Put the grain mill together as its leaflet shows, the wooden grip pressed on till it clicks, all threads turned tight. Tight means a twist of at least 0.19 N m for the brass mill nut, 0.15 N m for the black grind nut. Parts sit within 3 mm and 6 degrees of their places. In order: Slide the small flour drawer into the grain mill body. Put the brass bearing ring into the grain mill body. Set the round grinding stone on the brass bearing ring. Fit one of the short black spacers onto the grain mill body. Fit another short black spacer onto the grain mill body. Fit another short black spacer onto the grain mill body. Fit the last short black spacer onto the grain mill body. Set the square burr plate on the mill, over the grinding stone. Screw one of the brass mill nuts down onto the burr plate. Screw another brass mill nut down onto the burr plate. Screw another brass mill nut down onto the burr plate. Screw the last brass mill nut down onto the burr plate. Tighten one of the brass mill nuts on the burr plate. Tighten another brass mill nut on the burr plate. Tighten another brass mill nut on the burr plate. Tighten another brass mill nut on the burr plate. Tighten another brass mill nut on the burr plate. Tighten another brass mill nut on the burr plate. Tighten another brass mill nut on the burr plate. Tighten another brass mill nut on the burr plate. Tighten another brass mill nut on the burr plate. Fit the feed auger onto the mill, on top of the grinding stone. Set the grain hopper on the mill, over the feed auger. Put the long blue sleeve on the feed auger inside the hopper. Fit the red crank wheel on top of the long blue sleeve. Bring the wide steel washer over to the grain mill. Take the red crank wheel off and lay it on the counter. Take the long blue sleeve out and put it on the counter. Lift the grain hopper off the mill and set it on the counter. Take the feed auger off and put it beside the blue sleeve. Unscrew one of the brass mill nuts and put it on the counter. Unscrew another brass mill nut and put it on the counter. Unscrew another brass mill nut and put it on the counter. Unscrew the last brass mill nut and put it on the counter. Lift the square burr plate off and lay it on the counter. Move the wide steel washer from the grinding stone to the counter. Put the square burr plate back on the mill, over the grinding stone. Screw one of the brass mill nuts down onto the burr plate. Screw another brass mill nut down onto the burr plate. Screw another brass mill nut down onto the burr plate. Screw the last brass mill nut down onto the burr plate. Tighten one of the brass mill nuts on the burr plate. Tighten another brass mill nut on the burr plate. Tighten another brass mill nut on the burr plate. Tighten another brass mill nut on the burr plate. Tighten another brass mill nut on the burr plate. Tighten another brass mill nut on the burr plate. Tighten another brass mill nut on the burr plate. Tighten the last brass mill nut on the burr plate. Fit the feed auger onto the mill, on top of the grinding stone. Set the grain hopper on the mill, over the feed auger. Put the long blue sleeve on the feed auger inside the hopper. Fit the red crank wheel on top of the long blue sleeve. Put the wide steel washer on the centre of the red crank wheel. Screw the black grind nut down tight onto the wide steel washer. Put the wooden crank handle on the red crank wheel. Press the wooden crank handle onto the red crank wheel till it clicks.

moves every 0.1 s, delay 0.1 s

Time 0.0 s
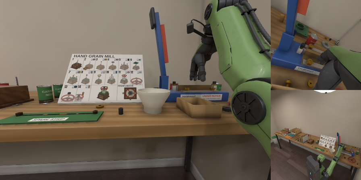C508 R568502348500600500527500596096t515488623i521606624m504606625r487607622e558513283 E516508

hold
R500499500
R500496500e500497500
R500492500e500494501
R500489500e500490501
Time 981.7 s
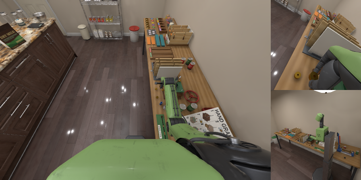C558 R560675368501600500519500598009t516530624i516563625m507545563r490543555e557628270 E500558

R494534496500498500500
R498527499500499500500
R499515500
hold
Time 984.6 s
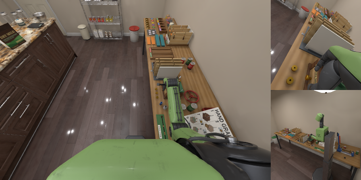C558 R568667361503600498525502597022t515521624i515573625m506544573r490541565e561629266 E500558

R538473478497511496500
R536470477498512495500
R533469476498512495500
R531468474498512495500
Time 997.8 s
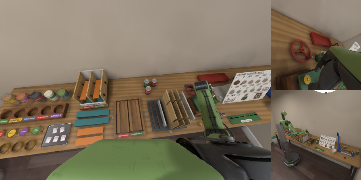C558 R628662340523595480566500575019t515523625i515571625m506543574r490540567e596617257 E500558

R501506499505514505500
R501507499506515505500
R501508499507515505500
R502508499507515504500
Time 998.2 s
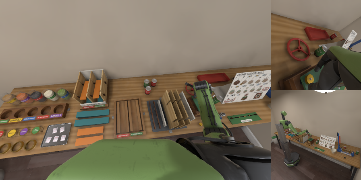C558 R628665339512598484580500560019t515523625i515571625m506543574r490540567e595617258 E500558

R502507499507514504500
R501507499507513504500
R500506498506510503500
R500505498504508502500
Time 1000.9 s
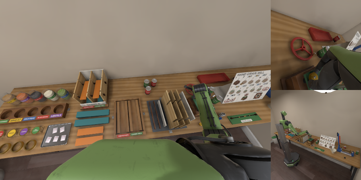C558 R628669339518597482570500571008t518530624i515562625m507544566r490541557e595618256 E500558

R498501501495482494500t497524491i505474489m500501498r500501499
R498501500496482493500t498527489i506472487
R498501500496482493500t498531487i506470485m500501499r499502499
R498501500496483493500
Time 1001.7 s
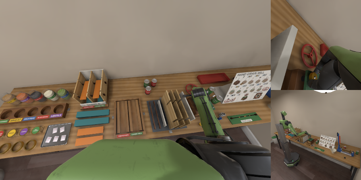C558 R628669339544589486529500596008t517530624i515562625m507545563r489543556e596619249 E500558

hold
R501500500500498499500
hold
hold
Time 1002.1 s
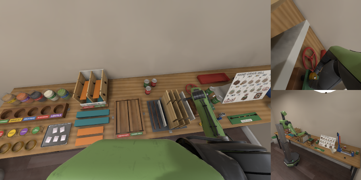C558 R628669339551586492516500599008t517530624i515561625m507545563r489543556e597618246 E500558

Rt499516495i503484494
Rt500501500i500499500
R500500500t500499500i500501500
Rt500498500i500503500
R500501500t500497500i500503500
Rt499496500i500505500m500500502r500499502
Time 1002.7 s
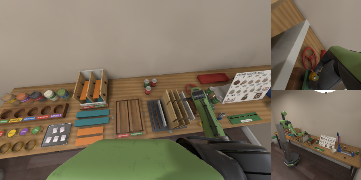C558 R628669339551586492517500599012t517527624i516564625m507545563r489543556e597619246 E500558

Rt498496500m500500506r500499505
hold
Rt499499500m499500506r501499505
Rm499499505r501499505
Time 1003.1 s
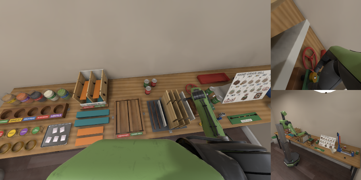C558 R628669339551586492517500599018t515523624i515569625m507545569r490542561e596619246 E500558

R500500500500504502500i500501500r500499504
R501499501501511505500m500499503r500499503
R502499502502516507500m500500502r500499502
R501499501502517508500
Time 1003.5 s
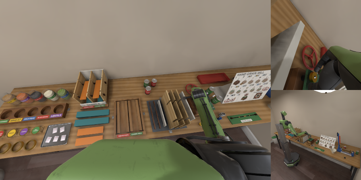C558 R628669339546588488527500596018t515523624i516570625m506543573r490541565e596619248 E500558

R501499501503517508500
R502499500504517507500
R502499500504517507500
R502499500504518507500
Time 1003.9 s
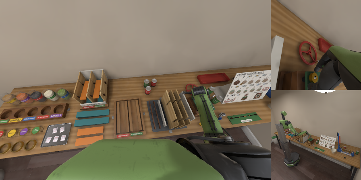C558 R628669339530594482552500585018t515523624i516570625m506543574r490540566e595618253 E500558

R502499500505518506500
R502499500505517506500
R502499499505517506500
R502499499506517505500
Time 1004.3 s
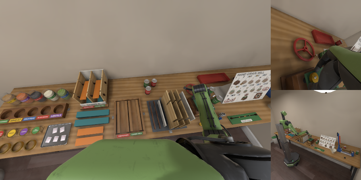C558 R628669339518597482570500571018t515523624i516570625m506543574r490540566e595618256 E500558

R502499499506517505500
R501499499507517505500
R501499499507517504500
R501500498508517504500
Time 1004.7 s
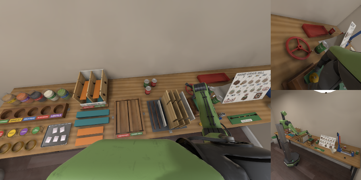C558 R628669339506599490587500549018t515523624i516570625m506543574r490540566e594618258 E500558

R501499498506513503500
R501500499503507501500
R500499500
R500500500500500500500
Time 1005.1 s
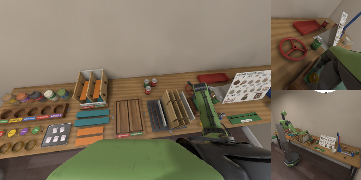C558 R629669339502600495593500537018t515523624i516570625m506543574r490540566e595617258 E500558

hold
Rt500504500i500496500
hold
Rt499504500i499496500
Rt499504500i499496500
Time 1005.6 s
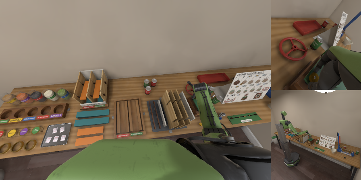C558 R629669339502600495593500537014t515526624i516568625m506543574r490540566e595617258 E500558

Rt500499500i500495500
Ri500495500
Ri500495500
Rt501508499i501493498
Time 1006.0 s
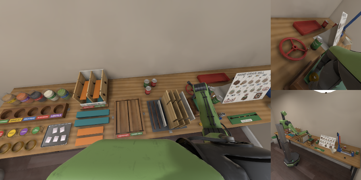C558 R629669339502600495593500538012t515526624i515564626m506543574r490540566e595617258 E500558

Rt501520494i503482493m500500497r500500497
Rt502525492i504478490
R499499500498496499500m500500497r500500497
R498499501495489498500i504478491m500500497r500500497
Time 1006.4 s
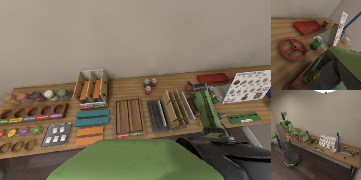C558 R629669339502600495593500538009t515529624i515561625m506544572r490540564e594617258 E500558

R498499501493485496500m500500497
R498499501493483496500m500500497r500500497
R498499501493483495500m500500497r500501497
R498500501493482495500
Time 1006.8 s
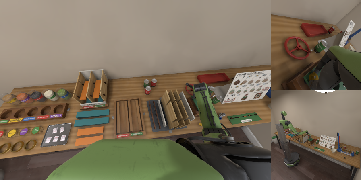C558 R628669339508599487584500554008t516529624i515561625m506544569r490540561e594618257 E500558

R497500501494482495500m500500497r500501497
R497500501494483495500
R498500501495483494500m500500497r500501498
R497500500495482494500
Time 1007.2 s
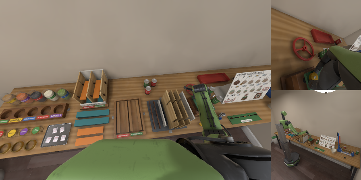C558 R628669339520596482567500574008t517529624i515561625m506544565r490542557e594618256 E500558

R497500500496482493500
R497500500496483493500t500522493m500501499r500501500
R497500499496483493500
R498501499497483492500
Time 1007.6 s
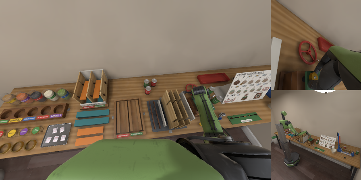C558 R628669339534592482546500589008t517529624i515561625m506544563r490543556e595618252 E500558

R498501499497483492500
R497501499498483492500t499524491i504476490
R498501499498486494500t500526491i505474489
R498501499499493497500t501528490i502473488
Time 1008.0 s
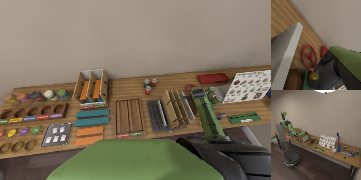C558 R628669339548587489523500597009t516529624i519561625m506545563r490543556e596619248 E500558

Rt507530488i498471486
Rt509525489i504471485
R502503497
R501500499500500500500i505473486
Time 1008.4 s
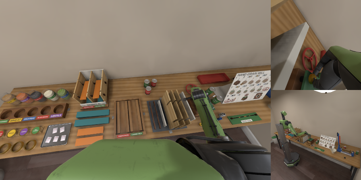C558 R628669339551585491516500599001t508536622i517558624m506545563r490543556e597619246 E500558

hold
R500500499
Rt510527488i505474487
hold
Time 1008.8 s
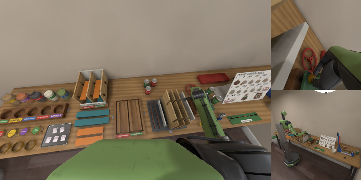C558 R628668340552585492515500599001t509535623i516557624m506545563r490543556e596619247 E500558

hold
hold
Rt507526488
Rt507521491i504481491m500500501r500499501
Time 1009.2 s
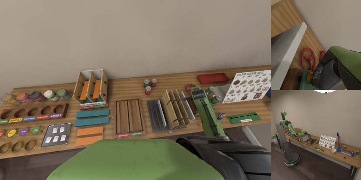C558 R628668340552585492515500599000t511535623i516555623m506545563r490543556e597618247 E500558

Rt505507497i501496498m500500502r500498505
Rt504492501i499511502m500499506r500498508
Rt504488502i499515503m500499510r500500507
Rt503487502i498517503r500499505
Rt504487502i499509501m500500505
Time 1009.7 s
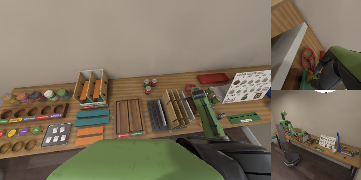C558 R628668340552585492515500599006t513532623i516563625m506544569r490541563e597618247 E500558

Rt504491501i499502500m500500502
Rt501499500i500498499
R501501498501505503500t499503500
R502504497501512506500i500499500
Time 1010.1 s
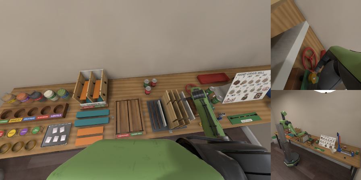C558 R628669340551586491517500599022t516520625i515570625m506543574r490540566e596619247 E500558

R503504498502515507500
R503502499502516507500
R502501499502516507500t501501500
R502501500503516507500t502501500
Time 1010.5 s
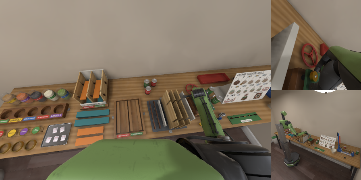C558 R628670339540590484537500593018t513524624i515571626m506543574r490540566e596619251 E500558

R502501500504516507500t503500500
R502501500504516506500t504500500i500499500
R502501499504516506500t505500500
R502501499504516506500
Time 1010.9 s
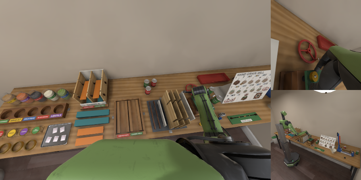C558 R628670339528594482555500584018t513524624i515571626m506543574r490540566e595618254 E500558

R503501498504517506500t504500500i500498499
R503501498505516505500t499500500
R503502498505516505500
R502502497505516505500
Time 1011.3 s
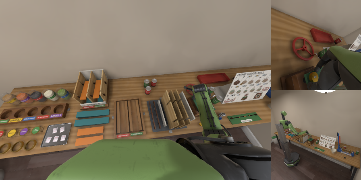C558 R629670339516597483572500569018t517524624i515570625m506543574r490540566e595618256 E500558

R502502496505517505500t499500500
R502502497506516504500
R502502498506516504500i500499501
R502502498506516504500i500500501
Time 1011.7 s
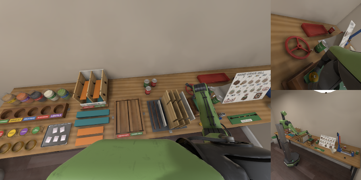C558 R629670339506599490587500548017t515524624i515569625m506544574r490540566e595618258 E500558

R501502498505512503500
Ri499502500
hold
R501502498
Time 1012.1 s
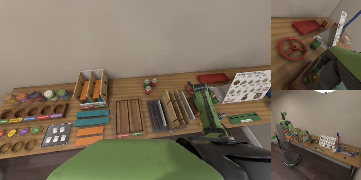C558 R629669339502600496593500536017t515524624i515568625m506544574r490540566e595617258 E500558

Rt500501500i500500501
Rt500505500i500497500
Ri500496500
Rt500504500i500495500
Rt500499500i500495500
